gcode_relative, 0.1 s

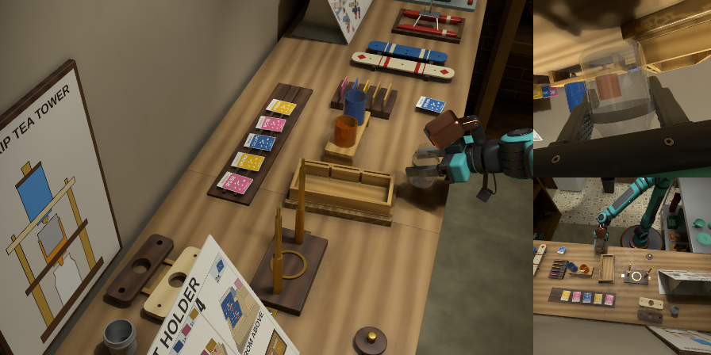R 610 7 87, 72 51 -47, -58 82 0, 57. Base. Camera -120 723 918, 67 -32 -67, -43 -90 0

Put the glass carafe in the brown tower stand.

G91 G1 X-16.4 Y15.5 Z6.3 A0.2 B-0.1 C1.0 S48.1
